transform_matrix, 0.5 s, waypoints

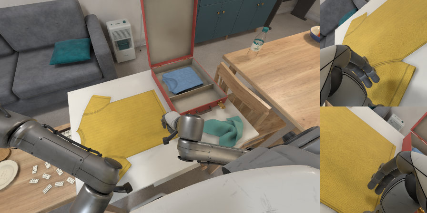R 413 -208 40, 1 0 -100, 100 -2 1, 39, tips 14 23 134, 25 78 135, 6 78 136, -11 79 131. L 333 84 39, 0 0 -100, -100 3 0, 39, tips 14 -23 134, 25 -79 135, 6 -79 135, -11 -79 131. Base. Head -24 53. Camera 121 -32 682, 54 -25 -80, -41 -91 0
right matrix: 0.023 1.000 0.005 0.413 1.000 -0.023 0.002 -0.208 0.002 0.005 -1.000 0.040; gripper: 0.039; thumb: 0.014 0.023 0.134; index: 0.025 0.078 0.135; middle: 0.006 0.078 0.136; ring: -0.011 0.079 0.131
left matrix: -0.029 -1.000 0.002 0.333 -1.000 0.029 0.001 0.084 -0.001 -0.002 -1.000 0.039; gripper: 0.039; thumb: 0.014 -0.023 0.134; index: 0.025 -0.079 0.135; middle: 0.006 -0.079 0.135; ring: -0.011 -0.079 0.131
base: 0.000 0.000 0.000
head: -0.425 0.930

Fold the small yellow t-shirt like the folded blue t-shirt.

right matrix: 0.023 1.000 0.005 0.412 1.000 -0.023 0.002 -0.209 0.002 0.005 -1.000 0.023; middle: 0.006 0.078 0.135; ring: -0.011 0.080 0.131
left matrix: -0.029 -1.000 0.002 0.332 -1.000 0.029 0.000 0.084 0.000 -0.002 -1.000 0.024; index: 0.025 -0.078 0.135; middle: 0.006 -0.078 0.135
